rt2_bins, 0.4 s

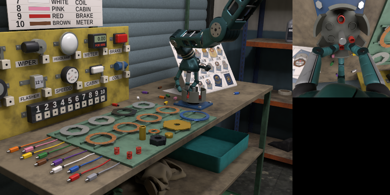R 499 -206 62, 6 7 -100, 50 86 9, 26, tips 0 -15 153, 15 9 155, -27 16 152. Base. Camera -205 1055 414, 57 -78 -26, -80 -60 1

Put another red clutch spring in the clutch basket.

0 128 128 126 128 128 128 236 128 128 128 128 128 128 128 128 128 128 128 128
